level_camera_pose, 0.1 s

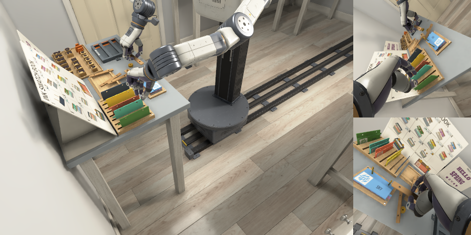R -227 572 923, 2 100 -2, -79 0 -62, 4, tips 18 33 106, 19 59 108, 6 45 63, -10 43 56, -22 42 51. L -158 529 626, -32 94 -8, 53 11 -84, 13, tips 15 -33 124, 23 -61 125, 6 -61 125, -10 -40 66, -22 -39 60. Base. Camera 1467, -5 72 69, 100 6 0
R443643481502600498421500438004t500500500i500500500m500500500r500500500l500500500 L461632406468594492553511416013t500500500i500500500m500500500r500500500l500500500 B500500500

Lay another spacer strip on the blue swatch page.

R449643467503600496419500442000t500507496i501492496m500500501r500499500l501499501 L460632407468594492553511416013
